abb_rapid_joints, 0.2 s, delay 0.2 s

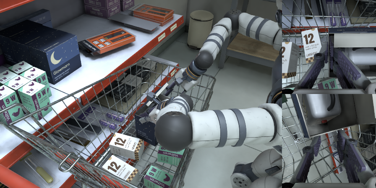R joints 110 32 73 118 51 66 25, 450 -51 210, 48 18 -86, 85 -33 41, 35. L joints 117 41 58 123 28 59 103, 487 124 215, 68 -15 -71, -13 -99 8, 2. Torso joints 391. Camera 144 797 939, 37 -69 -62, -89 -47 0
T_ROB_R: MoveAbsJ [110.4,31.5,73.4,118.1,50.9,66.0,24.9], vmax, fine, tool0;
T_ROB_R: g_MoveTo 35.4;
T_ROB_L: MoveAbsJ [117.2,41.1,58.1,123.1,28.5,58.8,103.0], vmax, fine, tool0;
T_ROB_L: g_MoveTo 1.9;
Set_torso [390.8];

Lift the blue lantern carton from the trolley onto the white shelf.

T_ROB_R: MoveAbsJ [119.3,32.7,80.9,114.1,64.6,64.9,13.6], vmax, fine, tool0;
T_ROB_L: MoveAbsJ [132.9,42.0,61.7,120.5,51.0,57.2,90.1], vmax, fine, tool0;
T_ROB_L: g_MoveTo 0.0;
Set_torso [391.9];
